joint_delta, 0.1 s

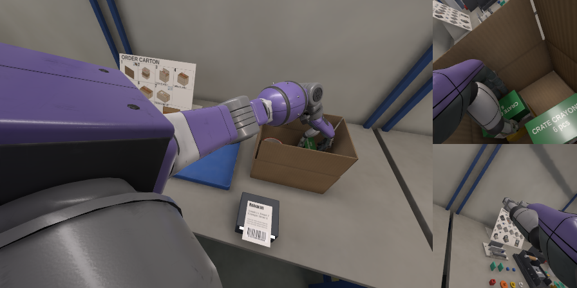R joints 36 100 -39 120 32 -16 65, 467 -369 331, 49 8 -87, 85 15 50, 30, tips 55 104 74, 26 144 97, 4 153 102, -18 147 95. L joints 70 17 -40 38 68 -66 -52, 618 161 112, -4 5 -100, -58 81 7, 51, tips 15 -14 124, 21 -80 125, 4 -79 125, -12 -80 122. Torso joints 527. Base. Head 51 48. Camera 69 61 601, 42 52 -75, 77 -63 0

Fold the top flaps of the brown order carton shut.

R498499500499500500499499t500500500m500500501r500500500 L510523492560502465547501t500500500i500501500m500500500r500500500
